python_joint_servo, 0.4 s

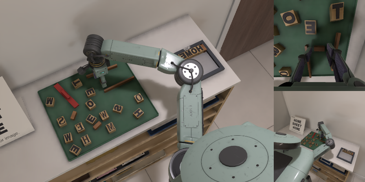R joints 47 108 -85 88 -72 96 -36, 769 -4 47, 0 0 -100, 98 -19 0, 46. Torso joints 568. Base. Camera 147 267 1226, 36 -27 -89, -61 -79 -1
arm.servo_j([0.812, 1.881, -1.484, 1.537, -1.259, 1.667, -0.623])
arm.gripper.move(0.046)
torso.move(0.568)
base.move(0.000, 0.000, 0.000)

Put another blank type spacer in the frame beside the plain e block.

arm.servo_j([0.814, 1.867, -1.496, 1.549, -1.271, 1.651, -0.619])
